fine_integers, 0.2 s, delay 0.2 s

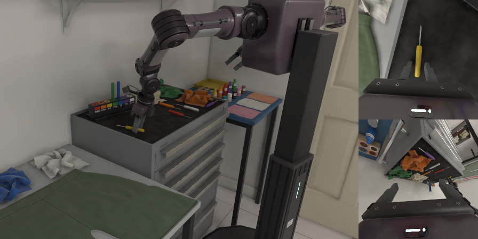R 404 -188 1158, 35 66 -67, -88 47 0, 110. L 357 442 976, 21 11 -97, 47 -88 0, 33. Base. Camera -652 1168 1545, 67 -64 -39, -67 -74 7
40382,-18822,115850,-12139,20317,5416,11000,35748,44249,97557,-29718,-7496,-3610,3286,0,0,0

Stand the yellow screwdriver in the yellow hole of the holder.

40377,-18829,115847,-12131,20310,5431,11000,35735,44276,97334,-29656,-7618,-3598,0,-13,-5,0
